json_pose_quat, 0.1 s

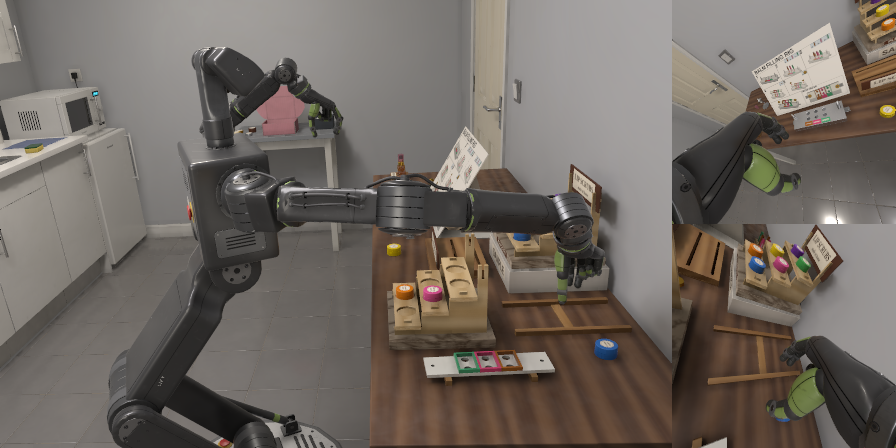R 612 -461 121, 0 1 -100, 84 55 0, 63, tips 15 8 124, 23 86 126, 7 86 126, -10 40 66, -22 39 59. L 402 397 332, 0 -2 -100, -100 0 0, 56, tips 15 -12 124, 23 -82 126, 6 -82 125, -10 -40 66, -22 -39 60. Base. Camera -134 -1261 671, 29 89 -35, 94 -34 -7
{"right": {"position": [0.612, -0.461, 0.121], "rotation": [0.003, -0.474, -0.880, -0.003], "gripper": 0.063, "thumb": [0.015, 0.008, 0.124], "index": [0.023, 0.086, 0.126], "middle": [0.007, 0.086, 0.126], "ring": [-0.010, 0.040, 0.066], "little": [-0.022, 0.039, 0.059]}, "left": {"position": [0.402, 0.397, 0.332], "rotation": [0.005, 0.708, -0.706, 0.005], "gripper": 0.056, "thumb": [0.015, -0.012, 0.124], "index": [0.023, -0.082, 0.126], "middle": [0.006, -0.082, 0.125], "ring": [-0.010, -0.040, 0.066], "little": [-0.022, -0.039, 0.060]}, "base": [0.000, 0.000, 0.000]}

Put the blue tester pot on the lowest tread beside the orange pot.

{"right": {"position": [0.611, -0.462, 0.122], "middle": [0.007, 0.087, 0.125], "little": [-0.021, 0.040, 0.059]}, "left": {"position": [0.401, 0.396, 0.333], "middle": [0.007, -0.083, 0.125], "little": [-0.021, -0.039, 0.060]}, "base": [-0.007, -0.051, 0.032]}
